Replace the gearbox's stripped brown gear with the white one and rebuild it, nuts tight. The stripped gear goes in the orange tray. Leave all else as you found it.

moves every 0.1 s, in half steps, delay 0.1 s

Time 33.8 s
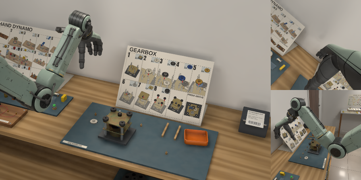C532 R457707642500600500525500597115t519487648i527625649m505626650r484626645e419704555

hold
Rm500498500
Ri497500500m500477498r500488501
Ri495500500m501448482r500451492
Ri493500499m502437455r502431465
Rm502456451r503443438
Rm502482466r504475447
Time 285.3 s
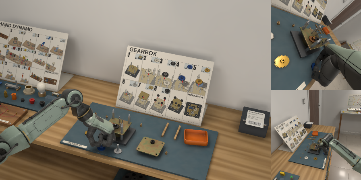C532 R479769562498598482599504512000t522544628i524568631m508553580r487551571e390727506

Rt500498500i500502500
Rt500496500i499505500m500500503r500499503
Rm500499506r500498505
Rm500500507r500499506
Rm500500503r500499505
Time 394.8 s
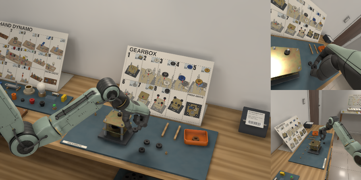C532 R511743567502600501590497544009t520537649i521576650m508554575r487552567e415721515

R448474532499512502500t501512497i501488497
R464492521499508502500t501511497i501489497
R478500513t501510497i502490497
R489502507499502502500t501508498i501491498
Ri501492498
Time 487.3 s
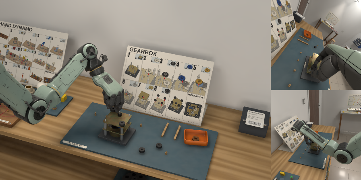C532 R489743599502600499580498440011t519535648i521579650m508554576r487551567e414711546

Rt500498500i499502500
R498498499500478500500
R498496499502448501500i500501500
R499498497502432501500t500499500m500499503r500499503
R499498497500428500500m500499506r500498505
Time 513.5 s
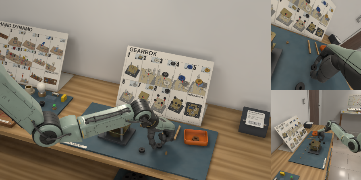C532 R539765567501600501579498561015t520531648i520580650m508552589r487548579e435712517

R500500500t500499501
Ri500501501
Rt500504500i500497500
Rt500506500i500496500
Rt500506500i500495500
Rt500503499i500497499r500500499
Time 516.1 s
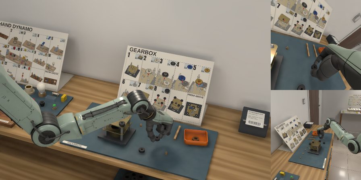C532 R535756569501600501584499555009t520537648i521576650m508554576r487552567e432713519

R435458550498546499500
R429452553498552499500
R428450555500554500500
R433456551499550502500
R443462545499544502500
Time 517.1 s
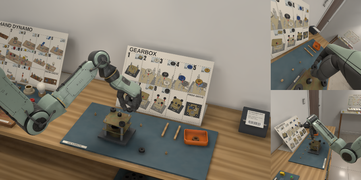C532 R507738591502600500599498484009t520537648i521576650m508554576r487552567e418715536

R500502500
hold
hold
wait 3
R501502498
R502506497
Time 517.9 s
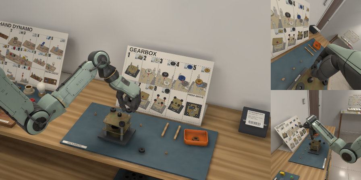C532 R506739592501600500599499484009t520537648i521576650m508554576r487552567e418714536

R501508498
R500508500
R500508500
R500508500
R500506500
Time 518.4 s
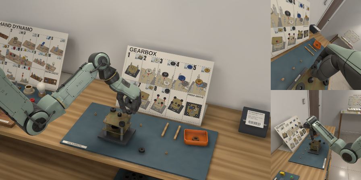C532 R506741591501600500599499484009t520537648i521576650m508554576r487552567e418715535

R500506500
R500504500
hold
hold
R500500500
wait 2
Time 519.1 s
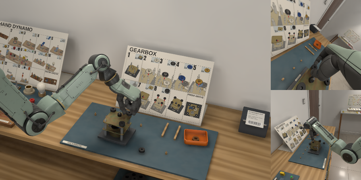C532 R507742591502600500599498484009t520537648i521576650m508554576r487552567e418715535

R500500500500528500500
R500500500500554500500
R500500500498562499500
R500500500498564499500t502510497i502490497
R500500500499564502500t501503499i501496499
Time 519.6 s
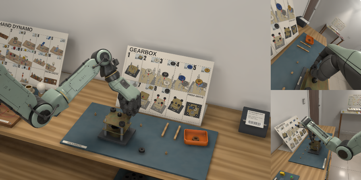C532 R507742591502600499585498448009t519537648i521576650m508554576r487552567e421711542

R500500500499554502500t501500500i500501500
R499498502500504500500t500499500
R497496501500452500500i499501500
R497496498500430500500t500499500i500501500
R497494498500428500500t500498500i500502500
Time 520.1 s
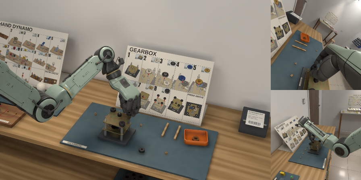C532 R506742591501600499583498444012t520535648i520579650m508554576r487552567e424708546

R498496499500428500500
R502500501500428500500
R501502498503428499500
R499502497503428499500t500499500m500499503r500499502
R499500497502430501500m500499506r500498506
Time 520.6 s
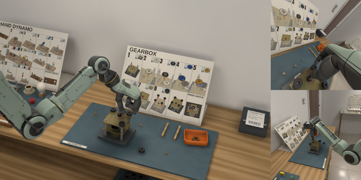C532 R506742591502600499599498510015t519533648i521580650m508554576r487552567e417717532

R501500498502430501500m500500507r500499506
R503502499502430501500t500499500m500499505r500498505
R503504499502432501500m500500502
R501502498502430501500m500500502r500499502
R500502500502428501500m500500503r500500503
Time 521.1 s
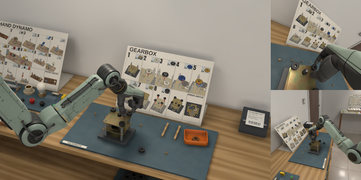C532 R506742591501600500571499570015t519532648i521581650m508553584r487549575e419718524

R502500501502428501500r500500503
R503500499501428503500m499500505r500499504
R503500499501428503500t500503500i500496500
R502500501501428503500t500504500
R500500500501428503500i500496500
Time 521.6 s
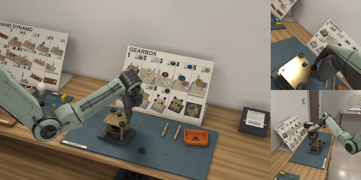C532 R507742591501600501510498600013t519533648i521579650m508553589r487548580e432712524

R500498500499432502500t500500501i499500500
R501498498500478500500t500503499i500495499m500500499r500500499
R500498500500536500500t501509497i502489497m500500496r500500496
R497500498499566502500t501514496i502485496
R497498498500574500500m500500496r500500496
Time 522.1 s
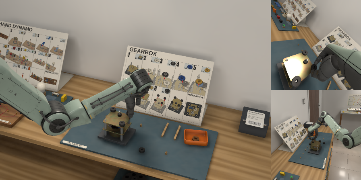C532 R507742591500600501494499600009t519536648i521576650m508553587r487548577e440706526

R497500498500574500500t503513497i502485496m500500496r500500496
R497500498500574500500
R497498501501574498500t504512497m500500496r500501497
R496498500501574498500m500500496r500501497
R496500500498572499500
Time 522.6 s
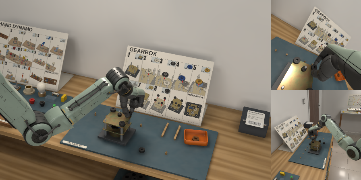C532 R507742591501600502560498580009t518537648i521576650m508553581r487549572e424716523

R497500501498570499500t504513497m500500497r500501497
R497498501498570499500m500500497
R496498502498570499500
R496500502499572497500m500501498r500502499
R496500502501572498500
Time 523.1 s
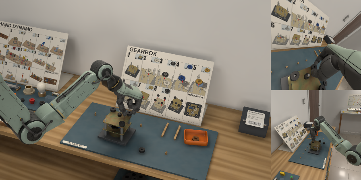C532 R507742591501600500597499525008t519537648i521576650m508553577r487550568e417718527

R498498503500572500500
R498500503497574501500
R498500503498574499500
R498498503498574499500t504512497i502486496
R498498503498574499500t502506498i501493498
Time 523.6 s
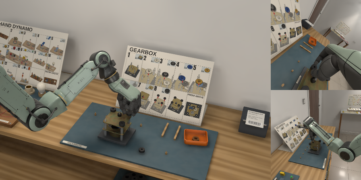C532 R506742591502600500590498457009t519537648i521576650m508554576r487552568e419713539

R501498503499572502500t499500500i500499500
R501498503499554502500t500499500i500501500
R499498502498524499500
Rt501499500i500501500
Rt500498500i500501500
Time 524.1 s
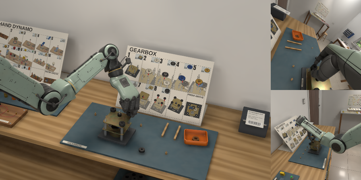C532 R506742591501600498563498422012t519535648i521578650m508554576r487552568e427703550

Rt500497500i499503500
hold
Rm500500502r500499502
R500500500500482500500m500501505r500498506
R500498500502452501500t501499500m500499504r500497508
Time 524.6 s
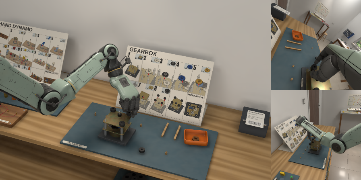C532 R506742592501600498564498423016t519532648i520582651m508554577r487551569e427703550

R498498499502434501500m500498508r500498508
R497496498500428500500m500499505r500499505
R499496497500428500500m500500503r500500503
R501498498500428500500m500500503
R501500498503428499500m500500503r500500501
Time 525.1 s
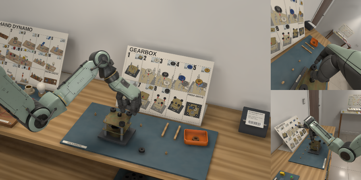C532 R506741591501600499597499477016t519532648i520582651m508553584r487548579e419713538

R501502498503428499500
R499502497502428501500m500500503
R499502497502430501500
R500502500503432499500
R502504501502432501500
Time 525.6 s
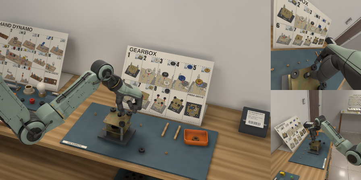C532 R506742591501600500590499544016t520532648i520582651m508552589r487548579e417718527

R503504499502430501500
R503502499502430501500
R501502498502430501500
R501500498501428503500
R501500498501428503500t500502500i501494499
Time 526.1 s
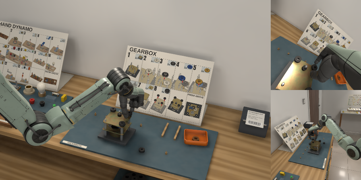C532 R506742591502600501548498587016t520532648i520582651m508552589r487548579e425716523

R502500501501428503500t500504500i501493499
R502500501499428502500i501494500
R500498500499428502500t500503500i500501500
R500498500502456501500t500501500i500498499
R501498498502514501500t500506499i501492498m500500498r500500498
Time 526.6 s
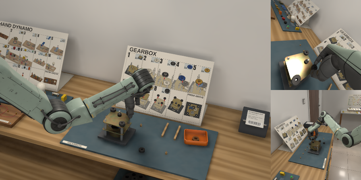C532 R507742591500600502477498597011t520535649i521578650m508552589r487548579e441705527

R498500499499558502500t501512497i502487497m500500496r500500496
R497500498500572500500t501513496i502486496
R497500498500572500500t502514496i502485496m500500496r500500496
R498500499500572500500m500500496r500500497
R498500499498574499500m500500496r500500497
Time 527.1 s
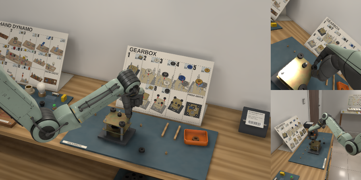C532 R507742591500600502531498595008t518537648i521576650m508552584r487548574e431713524

R496500500498574499500m500500496r500501497
R496500500498572499500
R497500501498572499500m500500496r500501497
R497500501498570499500
R497500501498570499500t503513496m500501497r500501498
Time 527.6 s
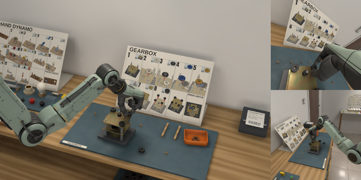C532 R507742591501600501584499554008t518537648i521576650m508553578r487550570e419718524

R497500501498570499500
R497500501498570499500t503513497m500501499r500502499
R497500501498572499500
R496500502497574501500
R498500503499574502500
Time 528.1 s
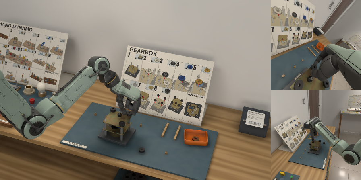C532 R506742591502600501599498489009t520537648i521576650m508554576r487552568e417717532

R498500503499572502500
R498498503497572501500t502509498i502490497
R498500503497574501500t500502500i500498500
R498498503497556501500t500499500i500501500
R499498502497498501500
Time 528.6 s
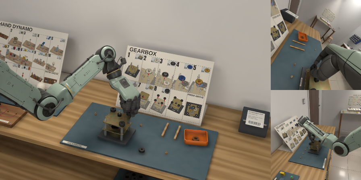C532 R506742591501600499570499429010t519536649i521577651m508554576r487552568e425707547

R498498499500448500500t501499500i500500499
R497496498502430501500i500500499
R497494498500428500500t500497500i499503500
R500496500500428500500
R500500500500428500500
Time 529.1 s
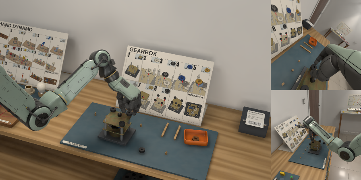C532 R506741591501600499596499472014t520534649i520581650m508554576r487552568e420713539

R501502498503428499500m500499504r500499503
R501502498503428499500t500499500m500498508r500499506
R499500497502430501500m500500504r500499506
R501502498502432501500m500500503r500498505
R501504498502432501500m500500503r500498505
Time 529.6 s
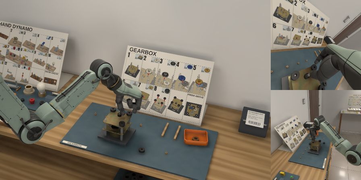C532 R506741591501600500592499539016t519532649i520582650m508553582r487551574e417718527

R501504498502432501500m500500503
R503504499502430501500m500500503r500499503
R503502499502428501500m499500503
R501502498502428501500r500500501
R503500499501428503500t500501500i500497500m500500504
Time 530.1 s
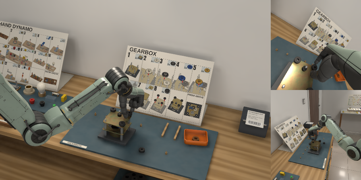C532 R507742591502600501547498588016t519532649i520582650m508552586r487548579e424716523

R502500501501428503500t500505500i501494500
R502500501501428503500i501494500
R501500498499428502500t500504500
R500498500499438502500t500504499i501494498m500500499
R500498500501490503500t501509497i502488496m500500496r500500497
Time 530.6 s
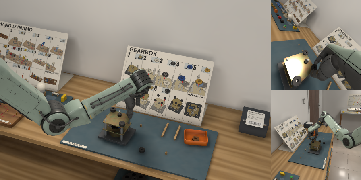C532 R507742591500600502480498598010t520536649i521578651m508552590r487548579e440706526

R498498499500544500500t501514496i503484495r500500496
R497498498500568500500i502486496m500500496
R497498498500574500500i501485496m500500496r500500497
R498498499500574500500m500500496r500500497
R498498499500572500500t504513496m500500496r500500497
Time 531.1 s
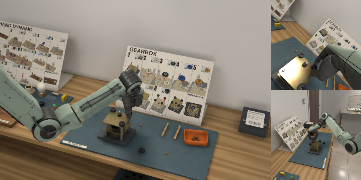C532 R507742591500600502526498597008t518537648i521576650m508552583r487548574e432712524

R498500499498572499500m500500496r500501497
R498498499498574499500m500500496r500501497
R498498499498572499500
R497500501498570499500m500501497r500501497
R497498501498570499500
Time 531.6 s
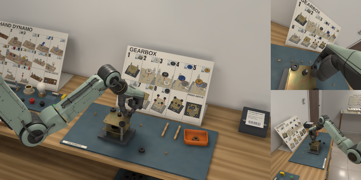C532 R507742591500600501581499558008t519537648i521576650m508552578r487549570e419718524

R497498501498570499500
R497498501498570499500m500501499r499502499
R497498501498572499500
R497498501498574499500
R497498501497574501500
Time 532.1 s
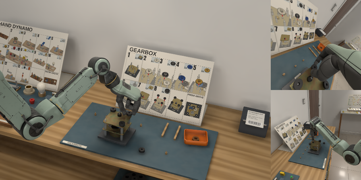C532 R507742591502600501600498494009t520537648i521576650m509554575r486552567e417717531

R499498502497572501500
R499498502497572501500t501511497i502487496
R496498502499572502500t501505499i501495499
R499498502499572502500t501500500i500501500
R499498502497548501500t500499500
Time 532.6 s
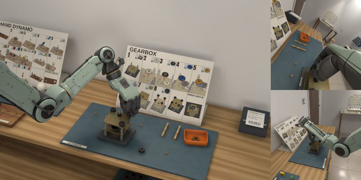C532 R506742591501600500573499432010t520536648i521576650m509554575r486552567e424708545

R497498501497518501500i500501500
Rt501499500
R498498499500500500500t500498500i499502500
Rt500497500i499503500
Rt500498500
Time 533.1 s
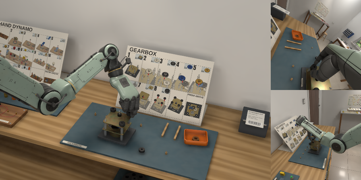C532 R506742591501600499562498422014t520534648i520579651m509554575r486552567e427703550

R501500503500498500500m500499505r500498504
R500500500500476500500t500499500m500498509r501497508
R498498499500446500500i500500499m499499510r501497508
R497496498500430500500r500499506
R498494499503428499500m500500505r500500504
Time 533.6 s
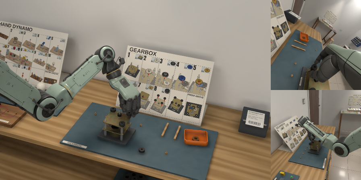C532 R506742592501600499581498442016t520532648i520582650m508552585r487549576e424707546

R501496498503428499500m500500503r500500503
R501500498500428500500m500500503
R501502498500428500500
R501500498503428499500
R499500497503430499500
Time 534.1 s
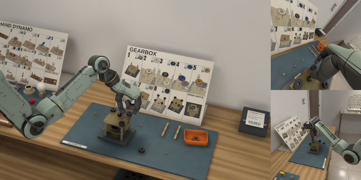C532 R506741591501600499600499508015t520532648i520582650m508552589r487549579e417716532

R499502497502430501500
R501504498502430501500
R503504499503432499500
R503504499502432501500
R502502501502430501500
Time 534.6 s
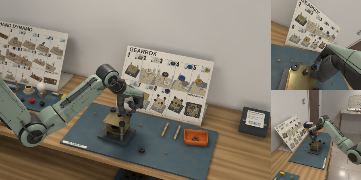C532 R506742591502600501573498568016t520532648i520582650m508552589r487549579e419718524

R500500500502428501500
R501502498501428503500t500499500i500501500
R503500499501428503500t499502500i500497500
R503500499501428503500t499503500
R502500501499428502500i500496500
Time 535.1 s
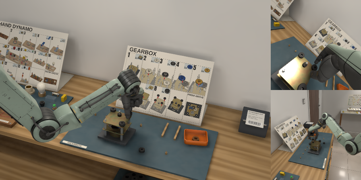C532 R507742591501600502513498599015t519533648i520581650m508552590r487549579e431712524

R500498500499428502500t500503500i500496500
R500498500502466501500t500503500i500496500
R500500500502526501500t500501500i500498500
R497500498499562502500t501506498i501494498m500500497r500500498
R497498498500572500500t502512497i502488496m500499496r500500496
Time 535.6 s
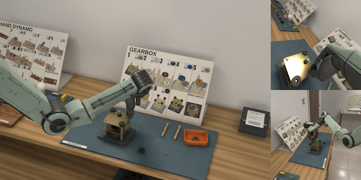C532 R507742591500600502492498600010t519535648i520577650m508552589r487549579e440706526

R498500499500574500500t502513497i502487496m500500496
R499500502500574500500t502512497i502486496m500500496r500500497
R500498500498572499500t503512497m500500496r500500497
R498498499498572499500t503513497m500500496r500500497
R497500501499572497500m500500496r500501497
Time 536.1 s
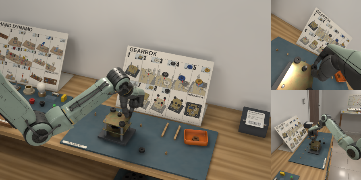C532 R507742591500600501558499582008t519537648i521576650m508552583r487549573e424716523

R497498501499572497500i502486496m500500496r500501497
R497498501500570500500
R499500502500570500500m500501497r500501497
R499500502498570499500
R497498501498572499500
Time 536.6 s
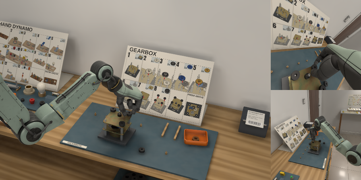C532 R506742591501600502596499527008t519538648i521577650m508553577r487550569e416718527

R497498501498572499500m500501499r500501499
R499500502497572501500
R499498502497574501500
R499498502497574501500
R499498502497572501500t501507498i501492498
